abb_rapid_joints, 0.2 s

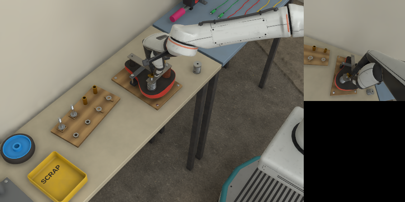R joints -31 9 101 -58 65 59, 616 210 137, 2 -2 -100, 89 -45 3, 0, tips 21 57 176, 23 76 178, 9 63 90, -14 60 80, -31 59 72. Torso joints 399. Base. Camera 54 965 1146, 38 -50 -78, -79 -61 0
MoveAbsJ [-31.3,8.8,100.5,-58.0,65.2,58.8], vmax, fine, tool0;
g_MoveTo 0.0;
Set_thumb [21.1,57.2,176.0];
Set_index [23.2,76.1,177.8];
Set_middle [9.4,63.5,89.6];
Set_ring [-14.2,59.5,80.3];
Set_little [-30.9,59.1,72.5];
Set_torso [399.4];
Set_base [0.0,0.0,0.0];

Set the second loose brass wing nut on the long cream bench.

MoveAbsJ [-28.9,5.3,102.2,-55.9,63.4,54.5], vmax, fine, tool0;
Set_thumb [23.2,70.0,171.8];
Set_index [25.2,63.7,173.4];
Set_middle [9.4,63.9,89.4];
Set_ring [-14.6,61.5,79.3];
Set_little [-30.1,58.5,72.9];
